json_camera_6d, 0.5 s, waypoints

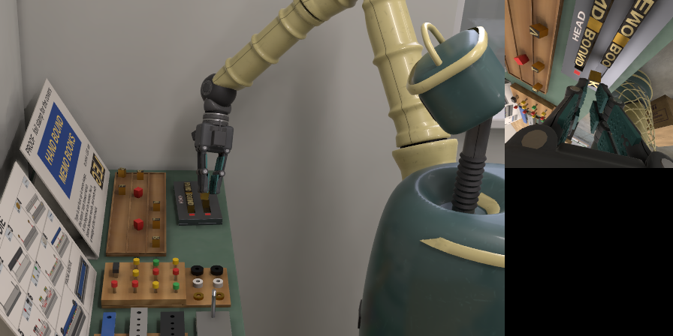R -103 43 2006, -9 99 -8, 93 12 34, 16. Base. Camera 997, 5 -90 -43
{"arm": {"position": [-0.103, 0.043, 2.006], "rotation": [-0.349, 0.041, 0.936, 0.932, 0.116, 0.342], "gripper": 0.016}, "base": [0.000, 0.000, 0.000]}

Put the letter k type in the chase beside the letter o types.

{"arm": {"position": [-0.100, 0.045, 2.014], "rotation": [-0.254, 0.032, 0.967, 0.953, 0.177, 0.245], "gripper": 0.000}, "base": [0.000, 0.000, 0.000]}
